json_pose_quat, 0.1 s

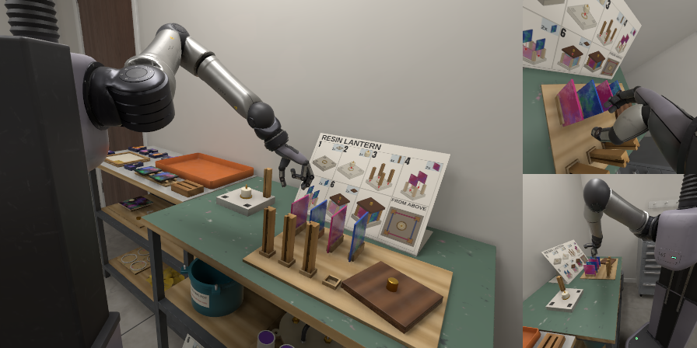R 234 -484 179, 0 0 -100, -15 -99 0, 39, tips 13 14 104, 20 65 105, 5 65 105, -9 34 56. Base. Camera -489 -349 438, 95 -6 -31, -5 -100 4
{"arm": {"position": [0.234, -0.484, 0.179], "rotation": [0.001, -0.997, 0.075, -0.002], "gripper": 0.039, "thumb": [0.013, 0.014, 0.104], "index": [0.020, 0.065, 0.105], "middle": [0.005, 0.065, 0.105], "ring": [-0.009, 0.034, 0.056]}, "base": [0.000, 0.000, 0.000]}

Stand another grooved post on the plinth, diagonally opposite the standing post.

{"arm": {"position": [0.157, -0.498, 0.180], "rotation": [0.000, -0.976, 0.218, 0.002], "index": [0.019, 0.065, 0.105], "middle": [0.004, 0.066, 0.105]}}
